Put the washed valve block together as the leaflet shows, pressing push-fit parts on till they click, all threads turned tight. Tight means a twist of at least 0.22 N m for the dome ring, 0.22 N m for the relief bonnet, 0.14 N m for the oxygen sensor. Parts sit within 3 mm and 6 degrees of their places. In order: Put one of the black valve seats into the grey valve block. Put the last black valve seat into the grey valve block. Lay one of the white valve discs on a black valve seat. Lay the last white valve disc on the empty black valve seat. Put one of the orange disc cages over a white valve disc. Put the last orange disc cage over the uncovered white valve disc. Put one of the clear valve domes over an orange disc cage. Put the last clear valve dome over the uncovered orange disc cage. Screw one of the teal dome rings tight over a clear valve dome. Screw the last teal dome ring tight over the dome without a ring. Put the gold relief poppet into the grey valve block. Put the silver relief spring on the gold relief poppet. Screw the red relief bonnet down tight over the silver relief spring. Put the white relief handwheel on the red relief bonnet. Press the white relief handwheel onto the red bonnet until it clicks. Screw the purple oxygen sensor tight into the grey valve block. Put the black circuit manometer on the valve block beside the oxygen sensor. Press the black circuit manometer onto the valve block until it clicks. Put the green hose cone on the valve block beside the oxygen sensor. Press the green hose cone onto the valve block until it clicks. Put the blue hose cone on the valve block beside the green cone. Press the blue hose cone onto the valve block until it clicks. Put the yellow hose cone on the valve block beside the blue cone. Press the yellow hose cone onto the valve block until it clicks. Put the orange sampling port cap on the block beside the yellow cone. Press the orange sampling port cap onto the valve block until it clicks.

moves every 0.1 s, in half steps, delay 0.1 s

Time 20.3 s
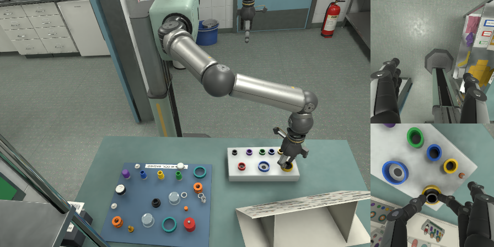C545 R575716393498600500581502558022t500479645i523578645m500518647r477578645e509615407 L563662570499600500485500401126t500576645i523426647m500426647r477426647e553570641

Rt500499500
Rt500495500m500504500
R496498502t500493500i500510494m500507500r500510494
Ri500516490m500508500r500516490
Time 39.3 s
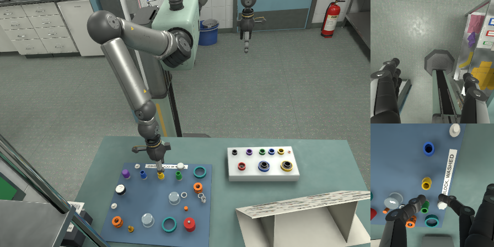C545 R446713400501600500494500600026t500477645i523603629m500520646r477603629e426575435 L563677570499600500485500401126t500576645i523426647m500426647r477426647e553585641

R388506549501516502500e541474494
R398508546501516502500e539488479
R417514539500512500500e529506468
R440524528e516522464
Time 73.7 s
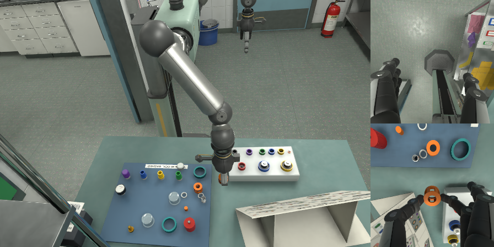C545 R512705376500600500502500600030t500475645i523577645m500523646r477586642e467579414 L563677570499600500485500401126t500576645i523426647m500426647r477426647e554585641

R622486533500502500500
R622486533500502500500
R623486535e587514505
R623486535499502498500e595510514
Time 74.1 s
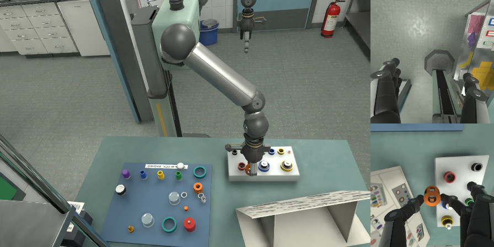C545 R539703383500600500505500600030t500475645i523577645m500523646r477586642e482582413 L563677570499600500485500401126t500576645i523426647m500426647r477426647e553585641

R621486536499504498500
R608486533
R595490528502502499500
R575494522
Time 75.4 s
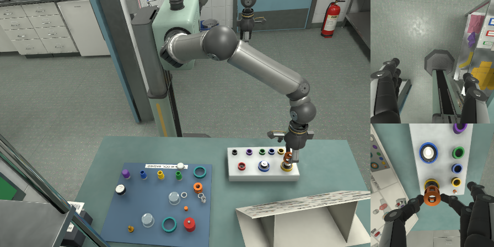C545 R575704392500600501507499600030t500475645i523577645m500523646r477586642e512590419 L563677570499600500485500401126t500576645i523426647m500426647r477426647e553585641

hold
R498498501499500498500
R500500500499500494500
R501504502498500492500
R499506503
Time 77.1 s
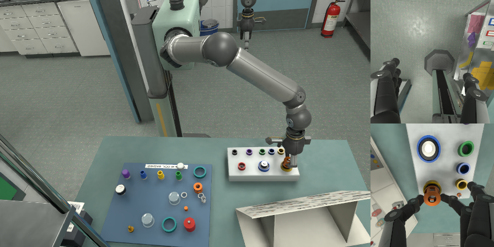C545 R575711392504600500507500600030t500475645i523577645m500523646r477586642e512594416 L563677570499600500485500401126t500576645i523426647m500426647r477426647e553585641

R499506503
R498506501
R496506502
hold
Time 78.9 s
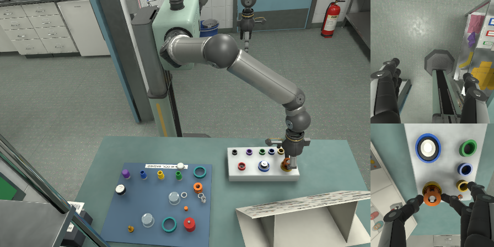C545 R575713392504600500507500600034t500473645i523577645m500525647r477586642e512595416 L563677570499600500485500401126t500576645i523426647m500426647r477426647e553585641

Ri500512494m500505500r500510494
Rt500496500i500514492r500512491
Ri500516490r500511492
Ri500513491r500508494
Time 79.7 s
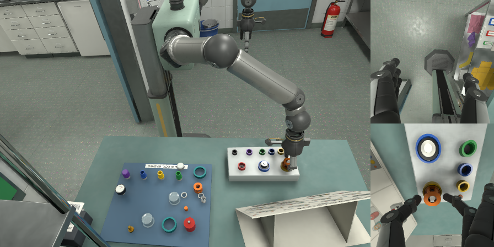C545 R575712392504600500507500600045t500468645i523601630m500531647r477602630e512595416 L563677570499600500485500401126t500576645i523426647m500426647r477426647e553585641

R446462494500512500500
R418474490500522500500
R394490486499530503500
R380502484499534503500
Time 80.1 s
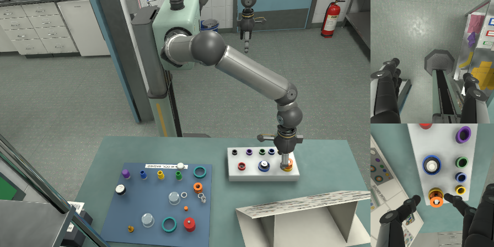C545 R564706390504600499516500599048t500466645i523603629m500532647r477601630e500590413 L563677571499600500485500401126t500576645i523426647m500426647r477426647e553585641

R374504482501534502500r500502498e396504476
R371508486501534502500e398502486
R371512486501536502500e405496496
R372514488501536502500e415488507
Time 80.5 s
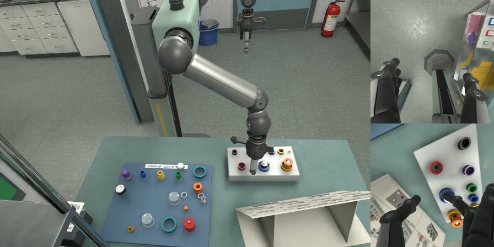C545 R538707387503600499541500591048t500466645i523603629m500532647r477601631e476590407 L563677570499600500485500401126t500576645i523426647m500426647r477426647e553585641

R371514486502536504500e430480516
R371518486502536504500e441478519
R372518483502536504500e449478522
R379518487501534502500
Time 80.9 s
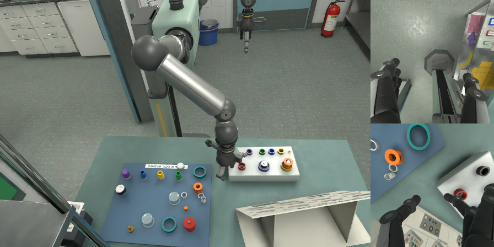C545 R510711384502600499564499577048t500466645i523603629m500532647r477601631e459586410 L563677571499600500485500401126t500576645i523426647m500426647r477426647e553585641

R390518488501530502500
R412518491501524502500
R435518493501514502500
R461518497500506500500
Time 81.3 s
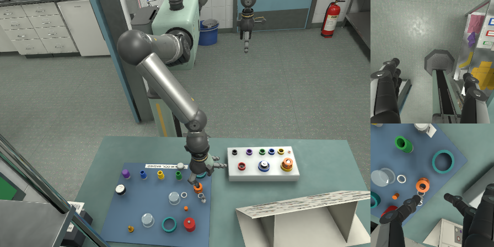C545 R487715381500600500579500561048t500466645i523603629m500532647r477601631e450584414 L563677570499600500485500401126t500576645i523426647m500426647r477426647e553585641

R482520500500502500500
R492514502
R496506502
hold
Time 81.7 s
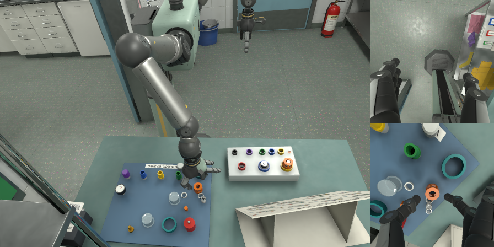C545 R481719380500600500581500559048t500466645i523603629m500532647r477601631e449585414 L563677570499600500485500401126t500576645i523426647m500426647r477426647e553585641

hold
hold
hold
hold
R502510499
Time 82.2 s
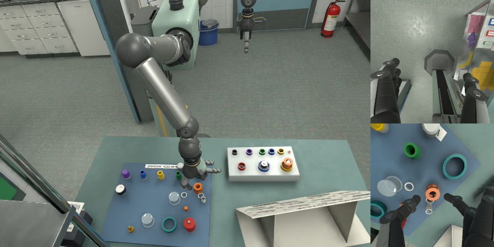C545 R481719380500600500581500559048t500466645i523603629m500532647r477601631e449586414 L563677570499600500485500401126t500576645i523426647m500426647r477426647e553585641

R505524497
R505528497
R502522499
hold
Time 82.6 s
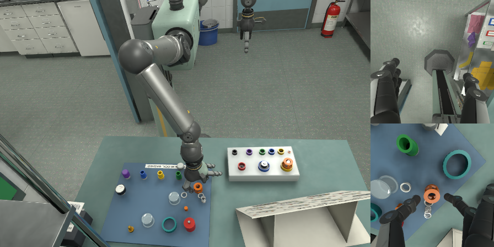C545 R482724379500600501581500559048t500466645i523603629m500532647r477601631e450589411 L563677570499600500485500401126t500576645i523426647m500426647r477426647e553585641

R497500504
hold
Rt500502500m500498500r500502498
Rt500505500m500495500
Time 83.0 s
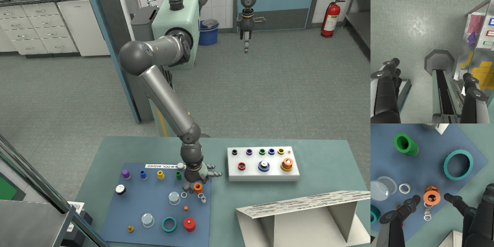C545 R482725379500600500581500559048t500466645i523603629m500532647r477601631e450590410 L563677571499600500485500401126t500576645i523426647m500426647r477426647e553585641

Rm500495500
Rt500505500m500495500r500502498
Rt500505500m500495500
Rt500505500m500495500
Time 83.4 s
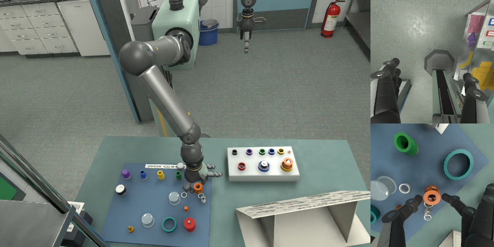C545 R482725379500600500581500559038t500471645i523603629m500527647r477600631e450590410 L563677570499600500485500401126t500576645i523426647m500426647r477426647e553585641

Rt500505500m500495500
Rt500505500m500495500
Rt500501500m500499500
Rt500503499i500499501m500494498r500502498
Rt500506498i500497503m500489496r500499501
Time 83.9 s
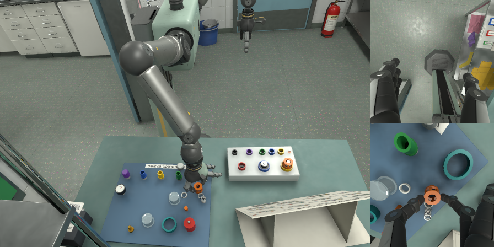C545 R482725379500600500581500559031t500475645i523603629m500523647r477600632e450590411 L563677570499600500485500401126t500576645i523426647m500426647r477426647e553585641

Rt500509497i500493506m500486495r500496504
Ri500492506r500493505
Ri500493506r500493505
Ri500494505r500493505
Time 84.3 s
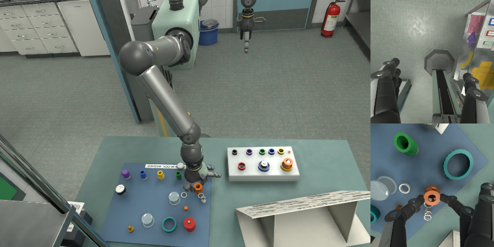C545 R482725379500600500581500559028t500476645i523595635m500522646r477594636e450590411 L563677570499600500485500401126t500576645i523426647m500426647r477426647e553585641

Ri500493504r500493504
Ri500495503r500493504
R498496501
R498484501r500494503
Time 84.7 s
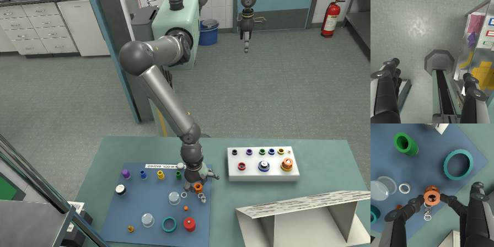C545 R482725379500600500581500559028t500476645i523585642m500522646r477586641e450590410 L563677570499600500485500401126t500576645i523426647m500426647r477426647e553585641

R501470502
R512462506498498501500r500495503
R529460510498492501500r500496502
R556462515500480500500
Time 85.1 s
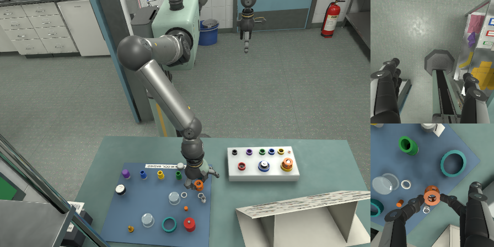C545 R483720379500600500581500559028t500476645i523584643m500522646r477581644e450587412 L563677570499600500485500401126t500576645i523426647m500426647r477426647e553585641

R582468519500468500500
R604468524500460500500
R615466527500456500500
R618464528500454500500e558510483
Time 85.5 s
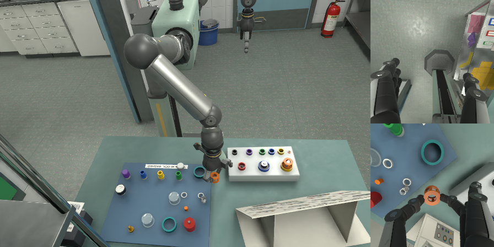C545 R504712383500600500563500578028t500476645i523584643m500522646r477578645e455586412 L563677570499600500485500401126t500576645i523426647m500426647r477426647e553585641

R619464527499454498500e568510485
R619466527499454498500e576512488
R619468527499454498500e586508495
R610470525500458500500
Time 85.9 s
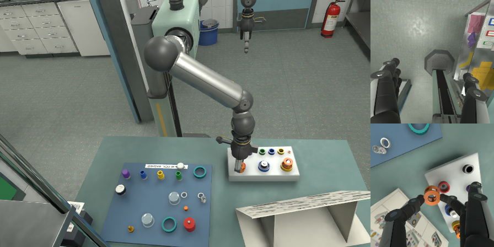C545 R527706388500600500537500593028t500476645i523584643m500522646r477578645e469588409 L563677570499600500485500401126t500576645i523426647m500426647r477426647e553585641

R597474523500464500500
R577484521501474497500
R556492515501482497500
R529504510
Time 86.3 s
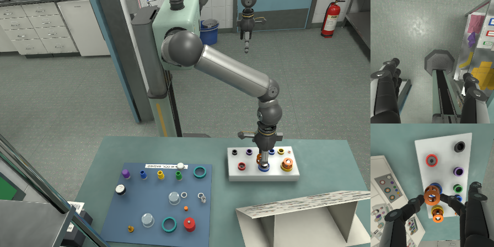C545 R550702393499600500510500600028t500476645i523584643m500522646r477578645e486587411 L563677570499600500485500401126t500576645i523426647m500426647r477426647e553585641

R512512506499498498500
R501510502
hold
hold
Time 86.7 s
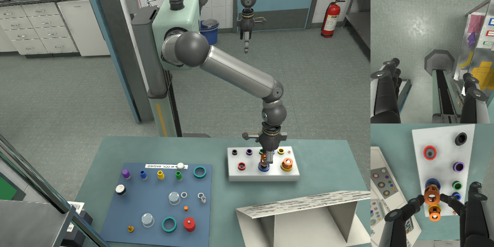C545 R553704394500600500507500600028t500476645i523584643m500522646r477578645e491588411 L563677570499600500485500401126t500576645i523426647m500426647r477426647e553585641

hold
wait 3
R500498504
R499502507501500497500
R499504507
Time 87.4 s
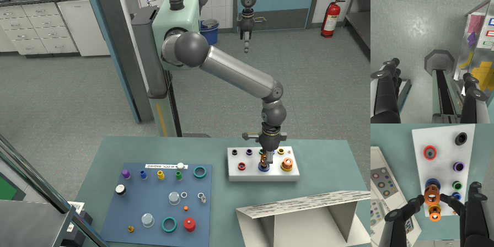C545 R553704393500600500507500600028t500476645i523584643m500522646r477578645e491588411 L563677570499600500485500401126t500576645i523426647m500426647r477426647e553585641

R498506505
R499508503
R498510501
R498508501
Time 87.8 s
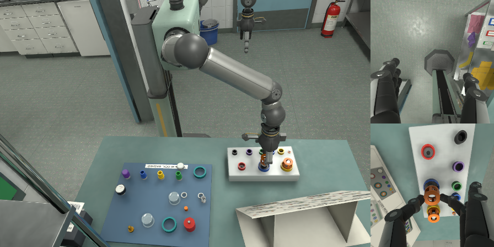C545 R553706394501600501507499600028t500476645i523584643m500522646r477578645e491589410 L563677570499600500485500401126t500576645i523426647m500426647r477426647e553585641

R497508504
R497508504
R498508501
R498508501
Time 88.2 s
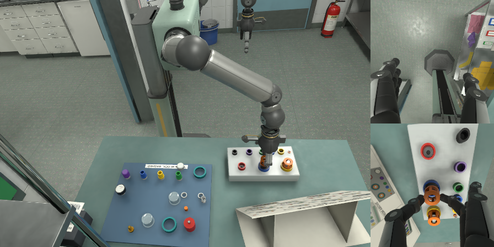C545 R553708394501600501507499600028t500476645i523584643m500522646r477578645e491591410 L563677570499600500485500401126t500576645i523426647m500426647r477426647e553585641

R499508503
R499508503
R499508503
R498506501
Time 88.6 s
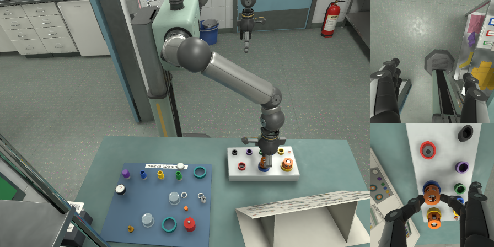C545 R553711394501600501507499600028t500476645i523584643m500522646r477578645e492592409 L563677570499600500485500401126t500576645i523426647m500426647r477426647e553585641

R498508501
hold
R497502504
R499498503
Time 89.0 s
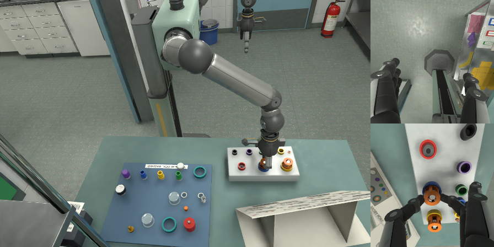C545 R553713394501600501507499600028t500476645i523584643m500522646r477578645e493593409 L563677570499600500485500401126t500576645i523426647m500426647r477426647e553585641

hold
hold
hold
hold
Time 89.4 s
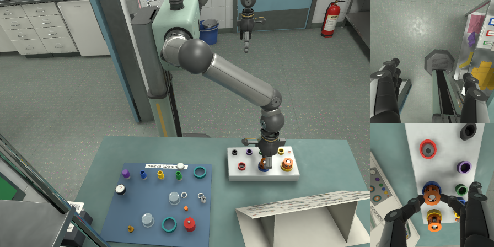C545 R553713394501600501507499600028t500476645i523584643m500521646r477578645e493593409 L563677570499600500485500401126t500576645i523426647m500426647r477426647e553585641

hold
Rt500505499i500503498m500493499
Rt500501500i500501500m500499500
Rt500499500m500501500
hold
R497498504t500499500
Rt500499500i500499501m500501500
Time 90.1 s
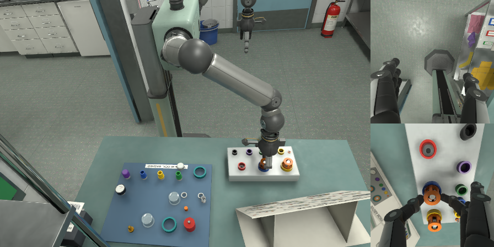C545 R553713394501600501507499600031t500474645i523584643m500523646r477578645e493593409 L563677570499600500485500401126t500576645i523426647m500426647r477426647e553585641

Rt500495500i500503498m500505500r500505498
Rt500492500i500510493m500507500r500514492
Rt500494500i500514490r500518489
Rt500497500i500512491r500516489
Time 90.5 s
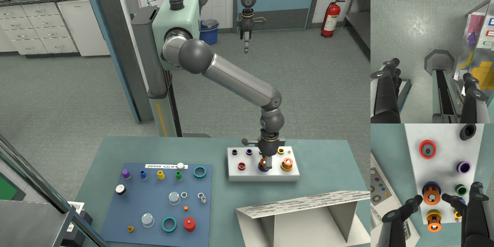C545 R553713394501600501507499600041t500469645i523587641m500528646r477586641e493593409 L563677570499600500485500401126t500576645i523426647m500426647r477426647e553585641

Ri500508494r500511491
Rr500507494
R498490501i500510492
R498476501r500503498
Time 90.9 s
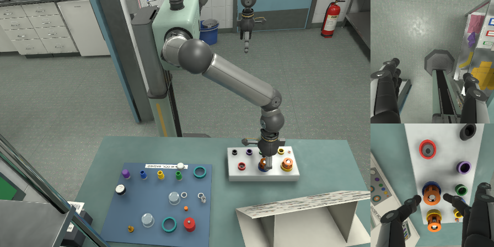C545 R553713394501600501507499600045t500468645i523594636m500530646r477599631e493593409 L563677570499600500485500401126t500576645i523426647m500426647r477426647e553585641

R496466502
R497462504
R497470504
hold
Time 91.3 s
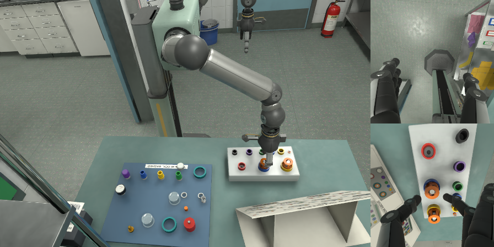C545 R553706394501600501507499600045t500468645i523602630m500530646r477603629e491590410 L563677570499600500485500401126t500576645i523426647m500426647r477426647e553585641

R498496501
hold
hold
Rt500498501i500500499m500502501r500499501
Rt500489504i500494505m500511503r500493506
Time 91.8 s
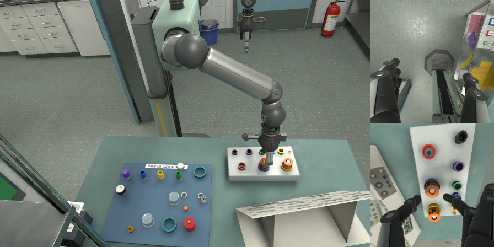C545 R553705394501600501507499600045t500468645i523602630m500530646r477603629e490589410 L563677570499600500485500401126t500576645i523426647m500426647r477426647e553585641

Rt500473504i500486510m500526503r500483512
Rt500463500i500479512m500532500r500476514
Rt500467497i500484509m500529498r500478512
Ri500490504m500521496r500487506
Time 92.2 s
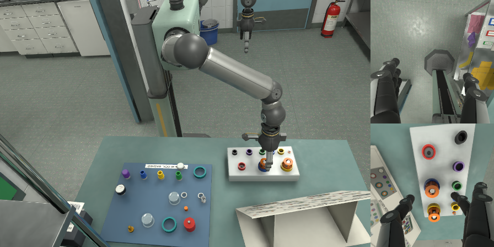C545 R553705394501600501507499600090t500446649i523587641m500553650r477587640e490589410 L563677570499600500485500401126t500576645i523426647m500426647r477426647e553585641

Ri500494502m500511498
hold
hold
R482498500500498500500t500501499i500496500m500497500r500496500
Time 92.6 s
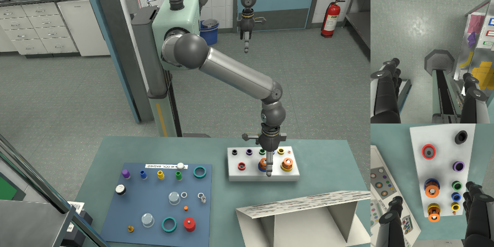C545 R553705394501600501507499600126t500426646i523575646m500574647r477575646e490589410 L563677570499600500485500401126t500576645i523426647m500426647r477426647e553585641

R463502493t500506499i500493500m500493500r500493500
R440504486500494500500t500509499i500491500m500490500r500491500
R423506481500490500500t500510499i500490500m500490499r500490500
R401508478500488500500t500509500i500490500m500490500r500490500e432492497
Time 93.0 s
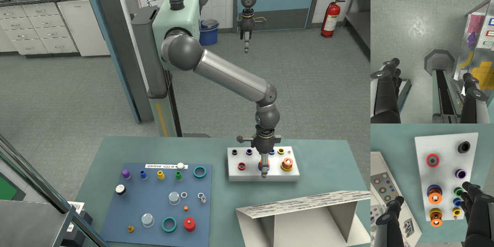C545 R546706392501600501505499600118t500431645i523567647m500566647r477567647e484589409 L563677570499600500485500401126t500576645i523426647m500426647r477426647e553585641

R385512473500488500500t500508500i500489500m500490500r500489500e427484506
R378510472500486500500t500506500i500489500m500489500r500489500e434476514
R374512472498484501500t500506500i500489500m500489500r500489500
R374512472498484501500t500507500i500489500m500489500r500489500
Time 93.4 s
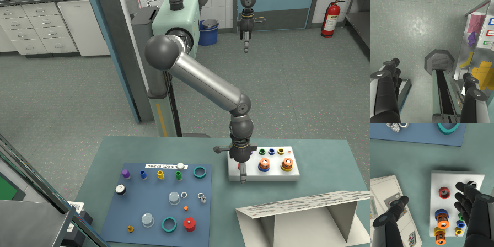C545 R523709386501600501495499600095t500441645i523554647m500554647r477554647e468586410 L563677570499600500485500401126t500576645i523426647m500426647r477426647e553585641

R373512470501486502500t500508500i500489500m500489500r500489500
R374510472501486502500t500509500i500489500m500489500r500488500
R373510470498486501500t500509500i500495500m500495500r500495500
R373512470498486501500t500510500i500495500m500495500r500495500
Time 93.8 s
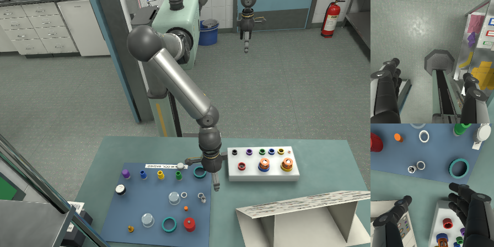C545 R499711380501600501485499599077t500447646i523542647m500542647r477542647e457581414 L563677570499600500485500401126t500576645i523426647m500426647r477426647e553585641

R377510470500486500500t500510500
R388510474500486500500t500505500i500500499m500499500r500499500
R400510477498488501500t500501499i500497499m500497499r500497499
R424516485498492501500t500500499i500499500m500499500r500499500
